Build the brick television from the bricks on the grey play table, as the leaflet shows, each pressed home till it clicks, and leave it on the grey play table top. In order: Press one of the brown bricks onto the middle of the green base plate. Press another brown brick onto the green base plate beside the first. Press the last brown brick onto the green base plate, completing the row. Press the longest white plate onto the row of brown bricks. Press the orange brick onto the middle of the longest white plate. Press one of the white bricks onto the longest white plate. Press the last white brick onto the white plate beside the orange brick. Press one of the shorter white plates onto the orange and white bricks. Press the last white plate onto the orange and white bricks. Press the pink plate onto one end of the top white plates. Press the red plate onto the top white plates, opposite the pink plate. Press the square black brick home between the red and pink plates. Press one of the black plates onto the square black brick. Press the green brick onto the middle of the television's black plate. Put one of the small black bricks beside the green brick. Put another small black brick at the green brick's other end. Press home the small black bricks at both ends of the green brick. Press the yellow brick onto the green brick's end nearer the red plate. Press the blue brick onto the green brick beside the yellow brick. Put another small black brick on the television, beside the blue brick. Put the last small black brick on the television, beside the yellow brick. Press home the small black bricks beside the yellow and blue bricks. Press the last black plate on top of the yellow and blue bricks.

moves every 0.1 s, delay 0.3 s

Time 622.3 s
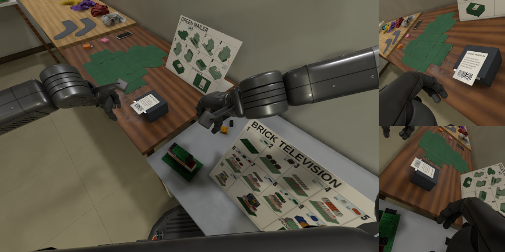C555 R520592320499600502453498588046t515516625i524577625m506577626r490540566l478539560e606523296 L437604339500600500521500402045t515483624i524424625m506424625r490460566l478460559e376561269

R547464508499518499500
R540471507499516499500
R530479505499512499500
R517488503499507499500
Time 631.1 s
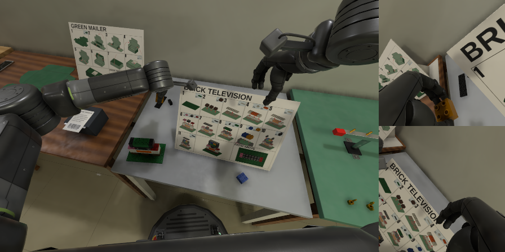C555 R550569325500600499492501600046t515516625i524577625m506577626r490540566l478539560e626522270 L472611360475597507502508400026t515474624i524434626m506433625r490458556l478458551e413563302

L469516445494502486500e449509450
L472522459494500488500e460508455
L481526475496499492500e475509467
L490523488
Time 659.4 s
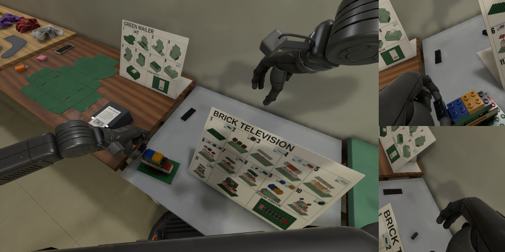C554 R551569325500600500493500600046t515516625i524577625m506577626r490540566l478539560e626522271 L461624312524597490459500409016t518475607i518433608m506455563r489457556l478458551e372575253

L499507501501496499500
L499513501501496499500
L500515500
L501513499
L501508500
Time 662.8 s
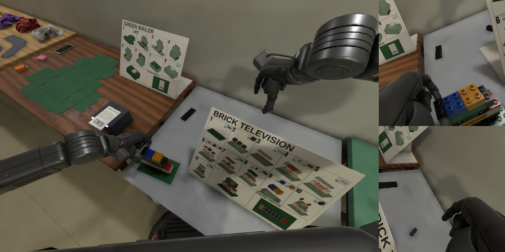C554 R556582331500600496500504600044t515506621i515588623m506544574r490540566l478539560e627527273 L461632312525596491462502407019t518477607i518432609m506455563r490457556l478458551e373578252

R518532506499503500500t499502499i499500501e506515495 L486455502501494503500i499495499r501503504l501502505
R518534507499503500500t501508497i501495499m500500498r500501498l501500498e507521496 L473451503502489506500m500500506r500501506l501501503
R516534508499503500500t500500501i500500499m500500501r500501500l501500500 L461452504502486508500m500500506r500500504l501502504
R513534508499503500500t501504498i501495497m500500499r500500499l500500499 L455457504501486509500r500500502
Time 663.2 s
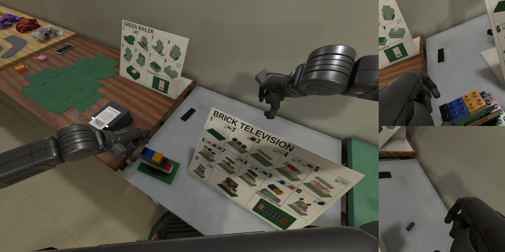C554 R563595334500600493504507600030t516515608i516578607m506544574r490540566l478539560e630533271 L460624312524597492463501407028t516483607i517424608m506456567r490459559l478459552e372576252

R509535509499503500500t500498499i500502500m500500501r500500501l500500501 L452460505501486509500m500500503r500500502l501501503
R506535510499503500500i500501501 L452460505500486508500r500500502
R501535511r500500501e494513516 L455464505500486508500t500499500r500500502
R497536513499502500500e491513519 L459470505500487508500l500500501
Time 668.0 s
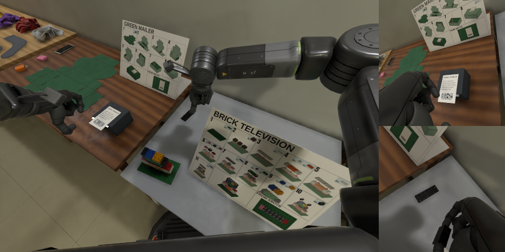C554 R504612345485593467523535591016t518525607i517567609m506545563r490543556l478542551e582540314 L421589317501600500507500400028t516483607i517424608m506456574r490460566l479461559e365555239

R470508439510504495500
R475512442512503494500
R481515449512502495500e446509497
R487519462510502497500e459524498
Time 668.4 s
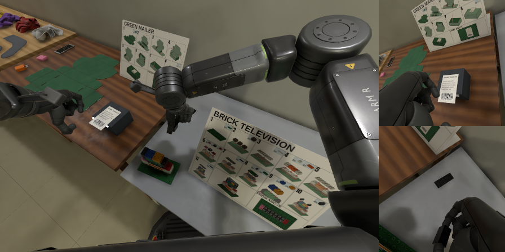C554 R487613324489595471529531590016t518525607i517567609m506545563r490543556l478542551e564538317 L421589317501600500507500400028t516483607i517424608m506456574r490460566l479461559e366555239

R493521476507502498500e473531499
R498514488e485523499
hold
hold
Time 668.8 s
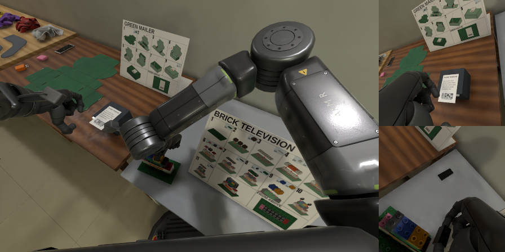C554 R480620306494599487534515593016t518525607i517567609m506545563r490543556l478542551e545540317 L421589317501600500507500400028t516483607i517424608m506456574r490460566l479461559e366555240

R501499500
hold
R501502500503499499500e495505499
R502505499507499498500e491514498
R502511499508499498500e491523498
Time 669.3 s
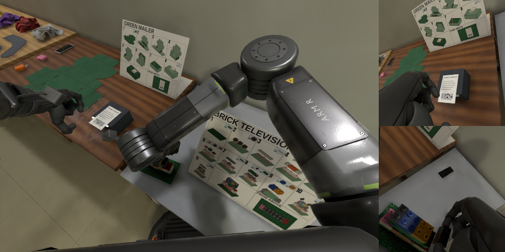C554 R480623304495599488535513593016t518525607i517567609m506545563r490543556l478542551e541546316 L421589317501600500507500400028t516483607i517424608m506456574r490460566l479461559e366555240

R501517499505500499500e495530498
R500519500e498531498
R500514500e500523498
R500507500t499510496i503486493e501516499
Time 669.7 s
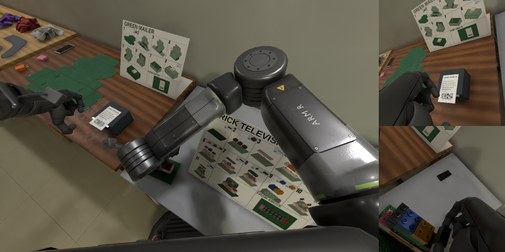C554 R480626305497600496534505594016t518525607i517567609m506545563r490543556l478542551e539551316 L421589317501600500507500400028t516483607i517424608m506456574r490460566l479461559e366555240

R500503500e501512499
R500502500e502512499
R501502500e501511498
Re501510498
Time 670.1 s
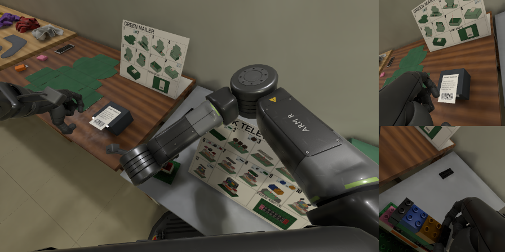C554 R480631305498600497534504594016t517525607i518567609m506545563r490543556l478542551e540560316 L421589317501600500507500400028t516483607i517424608m506456574r490460566l479461559e366555239

hold
hold
hold
R501499500e499504499
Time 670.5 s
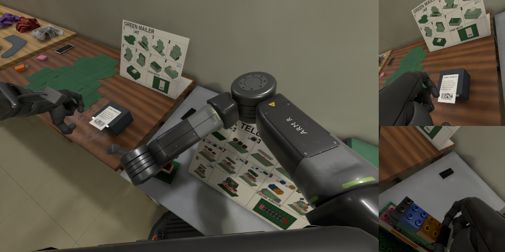C554 R480632305498600497534504594016t517525607i518567608m506545563r490543556l478542551e541564315 L421589317501600500507500400028t516483607i517424608m506456574r490460566l479461559e366555240

R501498500e500507499
R500498500500502500500e500511498
R500498500500505500500e498512497
R500499500e498513496
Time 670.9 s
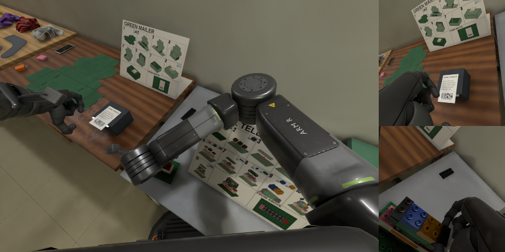C554 R480632305498600497534504594016t517525607i518567609m506545563r490543556l478542551e541565315 L421589317501600500507500400028t516483607i517424608m506456574r490460566l479461559e366555240

R501501499e500512497
R501502500e501511497
R501502500e501510497
hold
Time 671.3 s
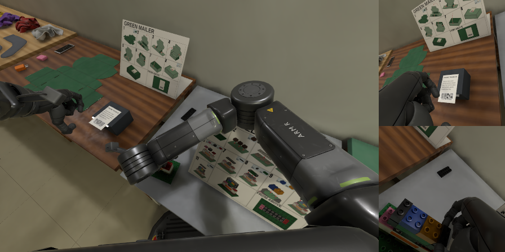C554 R479631305498600497538504592016t517525607i518567609m506545563r490543556l478542551e541570314 L421589317501600500507500400028t516483607i517424608m506456574r490460566l479461559e366555240

hold
hold
Rt500505498i500493497e499504499
Rt500500501i500499500
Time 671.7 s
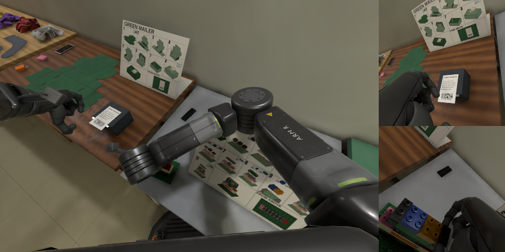C554 R479632305497600497538504592016t517525607i518567608m506545563r490543556l478542551e542573314 L421589317501600500507500400028t516483607i517424608m506456574r490460566l479461559e366555240

Rt500499500i500501500e500506498
R501499500t500498500i501502500
Rt499497500i500502500e500506498
R501497500t499497500i500502500
R501488500t499492500i499508499m500499504r500498504l501498502e499500500
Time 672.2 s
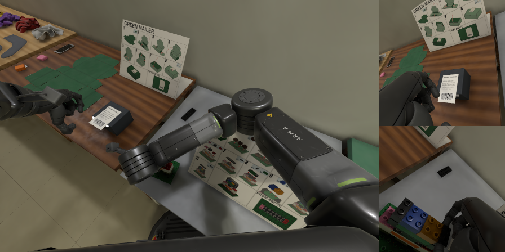C554 R479632305498600497538504592017t517524607i518568609m506545563r490543556l478542551e543575313 L421589317501600500507500400028t516483607i517424608m506456574r490460566l479461559e366555240

R501477500t499495500m500499507l500499503e498489503
R500473500t500498499i498505499m500499507r500498507l501498506e497481505
R500476499i499501500m500500506r500500504l500500504e496478505
R501485499m500500504r500500504l500500502e497485503
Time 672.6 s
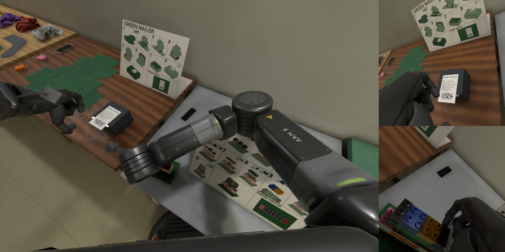C554 R479630305498600497538504592024t516519607i518572609m506544564r490543557l478541551e543576313 L421589317501600500507500400028t516483607i517424608m506456574r490460566l479461559e366555240

Rm500500503l500500502
R501499500r500500502
Rr500500502
Rl501500501
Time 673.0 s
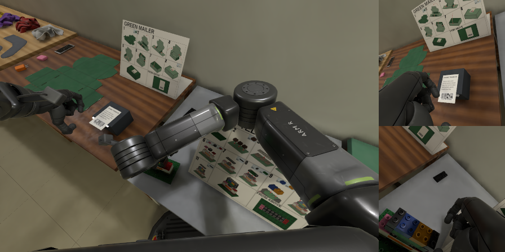C554 R479622305497600497538504592027t516518606i516577608m506543572r490541563l478540557e542569315 L421589317501600500507500400028t516483607i517424608m506456574r490460566l479461559e366555240

Rt501499501i500501502m500500501
Rt502495509i500507510m499501512
Rt503486515i502518516m499510532r500499500
Rt498477515i504524513m499538546
Rt498478508i507518505m501559536l500499501
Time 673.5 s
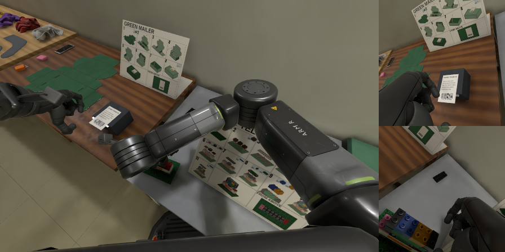C554 R479622305497600497538504592027t516518606i516577609m506543574r490541566l479540559e542569315 L421589317501600500507500400028t516483607i517424608m506456574r490460566l479461559e366555240

Rm501550516
Rt499494498i503502499
Rt499497499m501509499
hold
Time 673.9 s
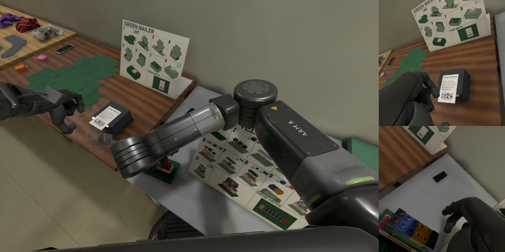C554 R479622305497600497538504592082t516494624i520604625m505579624r490540566l479539559e542569315 L421589317501600500507500400028t516483607i517424608m506456574r490460566l479461559e366555240

hold
hold
R504495510500491500500t500510502i501497500m500494500
R506490520500482500500t500512502i501492500m500489500e521474508
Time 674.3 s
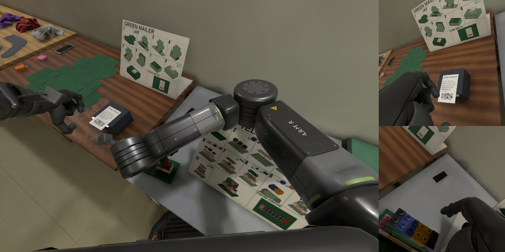C554 R479622305497600497538504592096t515487623i523601626m507606626r490540566l478539560e542569315 L421589317501600500507500400028t516483607i517424608m506456574r490460566l479461559e366555240

R509484530500475500500t500513501i500493499m500489500
R508482531499471500500t500510500i500495499m500489500
R505482526499468500500t500509500i500493499m500488500
R501484517500467500500t500510500i500490500m500488500
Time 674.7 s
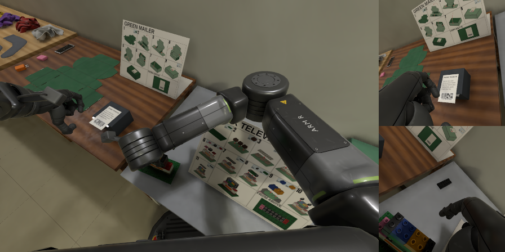C554 R481619310498600496523504597083t515498625i524594627m507598625r490540566l478539560e547564316 L421589317501600500507500400028t516483607i517424608m506456574r490460566l479461559e366555240

R495488504500467500500t500510500i500490500m500488500
R490492492500468500500t500508500i500495500m500495500
R486496483500467500500t500502500i500496500m500496500
R486501479500467500500t500502500i500496500
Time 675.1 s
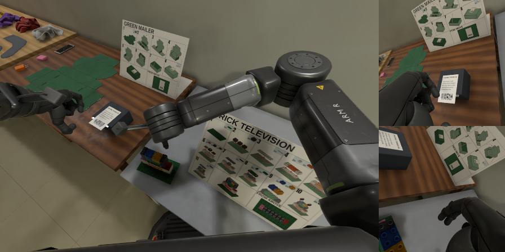C554 R482613319501600495480505598058t515510625i523584626m507583626r490540566l478539560e561553318 L421589317501600500507500400028t516483607i517424608m506456574r490460566l479461559e366555239

R486506479500467500500t500503499i500497499m500496499l500500499
R488509482500468500500t500501500i500498500m500499500l501500500
R490512487499471500500
R492513492499474500500t500499500
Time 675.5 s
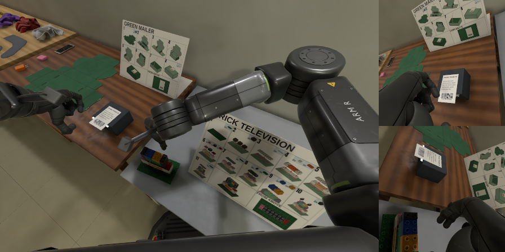C554 R476612313503600496439505579047t515515625i523578626m507578626r490540566l478539560e565551318 L421589317501600500507500400028t516483607i517424608m506456574r490460566l479461559e366555239

R495514496500478500500
R497512498500483501500
R500508499500491501500
hold
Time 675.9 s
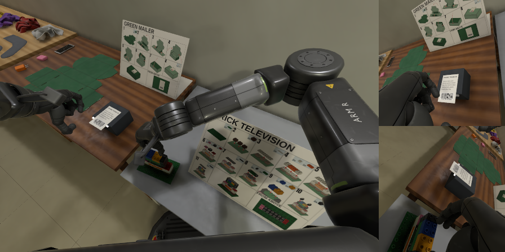C554 R472617308505600497413506549046t515516625i523577626m507577626r490540566l479539560e566552318 L421589317501600500507500400028t516483607i517424608m506456574r490460566l479461559e366555239

R501499500
R500498500500500500500
hold
hold
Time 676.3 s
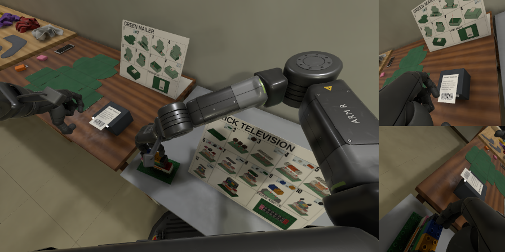C554 R471621308505600498408506538046t515516624i523577626m507577626r490540566l479539560e567553318 L421589317501600500507500400028t516483607i517424608m506456574r490460566l479461559e366555239

R502505499
R502510498
R503512498
R502508499
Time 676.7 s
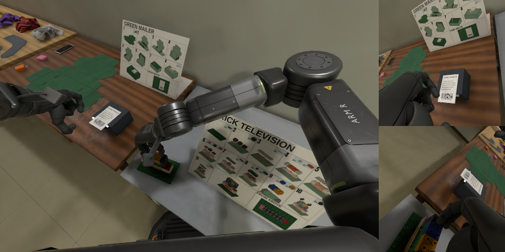C554 R471620308505600498408506538046t515516624i523577626m507577626r490540566l479539560e567553318 L421589317501600500507500400028t516483607i517424608m506456574r490460566l479461559e366555239

R503508500
R504510500501500501500i500501500m500501500
R506514500501500501500
R507517500501500501500
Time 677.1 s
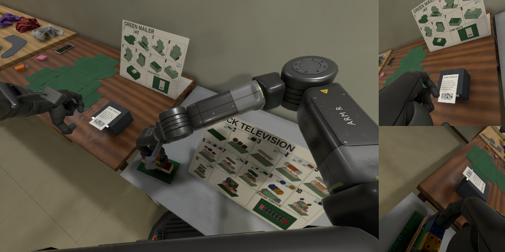C554 R471624308504600498408505538045t515516624i523576626m507576625r490540566l479539560e567556318 L421589317501600500507500400028t516483607i517424608m506456574r490460566l479461559e366555239

Rm500502500
R505515500
R503506500500501499500t499500500i501501500
R500496500500500500500m499501501
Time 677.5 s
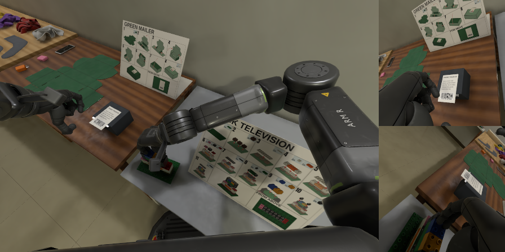C554 R471624308500600500407500538045t515516624i523577625m507577625r490540566l479539560e569558318 L421589317501600500507500400028t516483607i517424608m506456574r490460566l479461559e365555240

R494494503502500504500
R489495505503500508500
R492501503i499499500m500499500
R498505501
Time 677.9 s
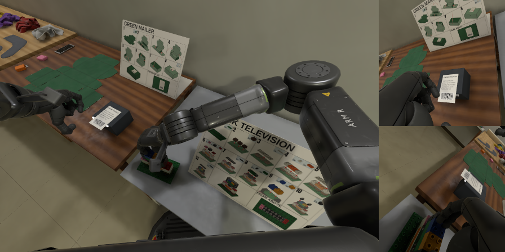C554 R471623308500600500407500538046t515517624i524578625m506578625r490540566l479539560e570558317 L421589317501600500507500400028t516483607i517424608m506456574r490460566l479461559e366555239

R501507500500500498500t500499500
R503510500499500495500
R503514501498500494500t501499501m501500500
R504516501497500494500
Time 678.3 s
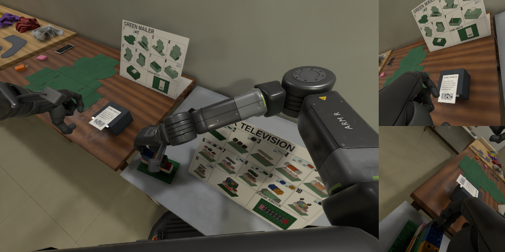C554 R468624309493600502408493538046t514517624i524577625m506578626r490540566l479539560e570561317 L421589317501600500507500400028t516483607i517424608m506456574r490460566l479461559e365555239

R504516501
R505514501
R504505500500500501500i500500501
R502495499501500502500t502499501
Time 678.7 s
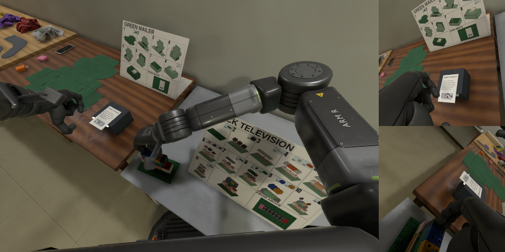C554 R467625310499600501407499538045t514517624i524577625m506577625r490540566l479539560e566559318 L421589317501600500507500400028t516483607i517424608m506456574r490460566l479461559e365555240

R501490499501500503500t502498501
R500487500
R501491499t499500500
R501495499500500500500
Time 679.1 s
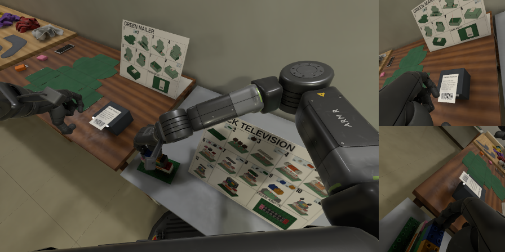C554 R468623309498600501407498538046t515516625i524578626m507577625r490540566l479539560e567558317 L421589317501600500507500400028t516483607i517424608m506456574r490460566l479461559e366555239

hold
Rt500500499
hold
R503492501500502500500
